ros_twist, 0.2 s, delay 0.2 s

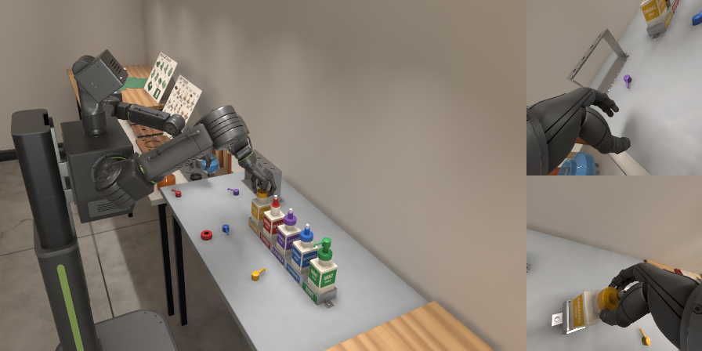R 538 -131 154, 0 0 -100, 73 -69 0, 34, tips 13 16 104, 20 62 105, 6 63 105, -8 34 48, -18 34 44. L 454 271 88, 0 0 -100, -87 50 0, 45, tips 12 -11 104, 20 -68 105, 5 -68 106, -8 -34 55, -18 -33 50. Base. Camera -46 -1177 829, 43 78 -45, 88 -47 4

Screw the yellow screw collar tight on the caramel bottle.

right_twist: {linear: {x: 0.000, y: -0.001, z: -0.004}, angular: {x: 0.00, y: 0.01, z: 0.14}}
right_gripper: {position: 0.042}
right_thumb: {thumb_x: 0.000, thumb_y: -0.025, thumb_z: 0.000}
right_index: {index_x: 0.000, index_y: 0.016, index_z: 0.001}
right_middle: {middle_x: 0.000, middle_y: 0.015, middle_z: 0.000}
right_ring: {ring_x: 0.000, ring_y: 0.000, ring_z: 0.000}
right_little: {little_x: 0.000, little_y: 0.000, little_z: 0.000}
left_twist: {linear: {x: 0.000, y: 0.000, z: 0.000}, angular: {x: 0.00, y: 0.00, z: 0.00}}
left_gripper: {position: 0.045}
left_thumb: {thumb_x: 0.000, thumb_y: 0.000, thumb_z: 0.000}
left_index: {index_x: 0.000, index_y: 0.000, index_z: 0.000}
left_middle: {middle_x: 0.000, middle_y: 0.000, middle_z: 0.000}
left_ring: {ring_x: 0.000, ring_y: 0.000, ring_z: 0.000}
left_little: {little_x: 0.000, little_y: 0.000, little_z: 0.000}
cmd_vel: {linear: {x: 0.000, y: 0.000}, angular: {z: 0.00}}
